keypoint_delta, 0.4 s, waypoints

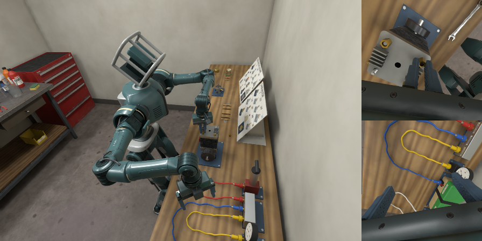R 4 683 355, 11 99 -4, 94 -9 32, 110. L 61 759 815, 0 100 -1, -100 0 -5, 12. Base. Camera 992, -6 63 77, 100 9 0

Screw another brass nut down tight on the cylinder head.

R500500500 L500499500486500498516499500 B501499500
